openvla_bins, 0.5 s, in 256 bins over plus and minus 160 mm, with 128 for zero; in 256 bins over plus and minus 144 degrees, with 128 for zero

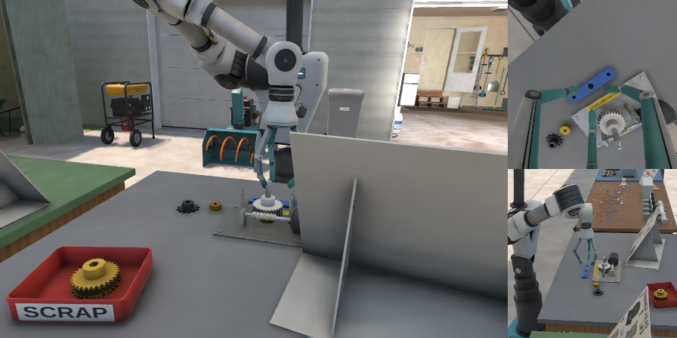R 57 32 787, -3 95 31, 22 31 -92, 55, tips 0 -34 199, 30 17 199, -30 17 199. Base. Camera 340, 3 -95 -31

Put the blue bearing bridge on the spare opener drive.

128 145 134 128 142 133 81 128 128 128 128 128 128 128 128 128 128 128 128
